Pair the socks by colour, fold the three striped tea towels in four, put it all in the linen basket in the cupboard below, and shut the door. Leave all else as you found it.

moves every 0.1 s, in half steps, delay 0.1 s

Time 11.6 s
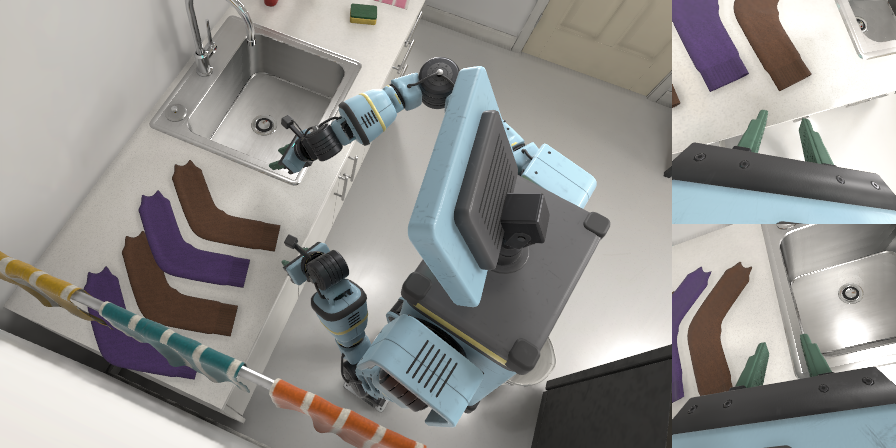C564 R475791436444579526541500591045e573723451 L489799366462582544576500565045e537809296

B501500501
B504499508
B509498519
B515497531
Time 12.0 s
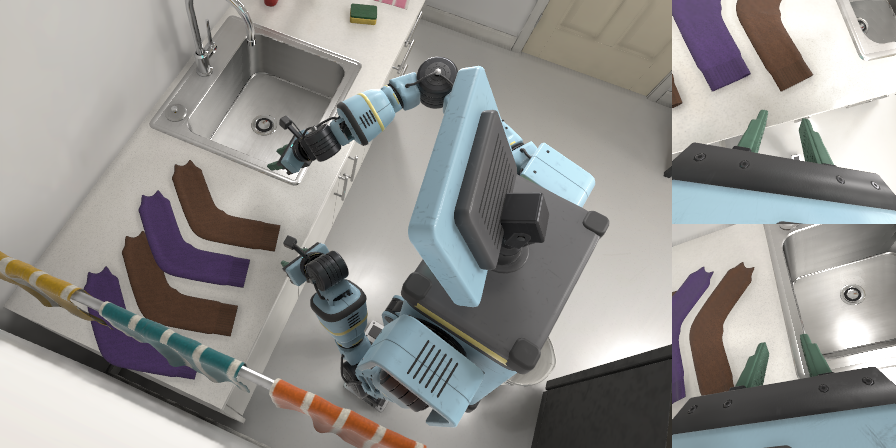C564 R472791434443578524539500592045e569723452 L487798365461582543574500567045e537809296

R497502503 B520496542
B525496551
B529496560
B533495567
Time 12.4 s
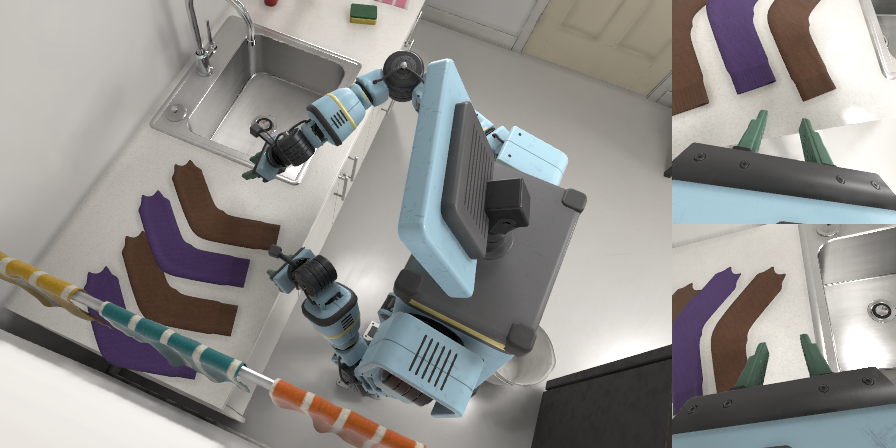C564 R450791424440578515525500597045e543723456 L476798357455582537563500577045e535809297

B535495572
B536495575
B537495577
B537494577
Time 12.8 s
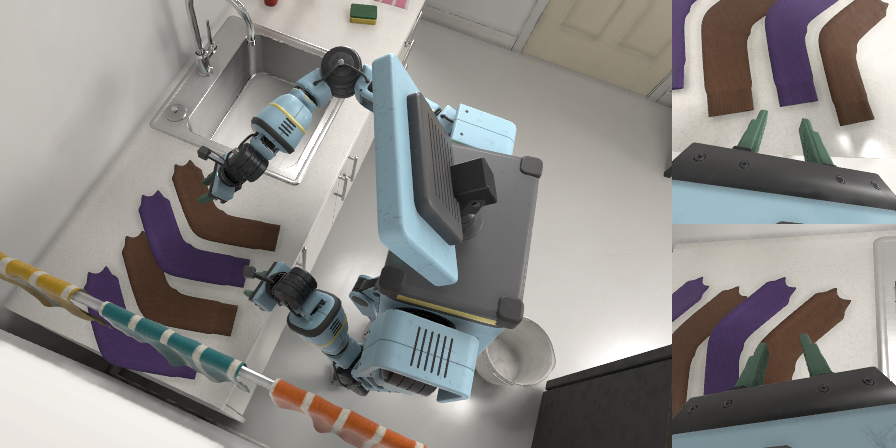C564 R421791401438579501502500600045e504723454 L461799342448582526544500590045e533809297

B536495574
B534495569
B530495563
B527496557
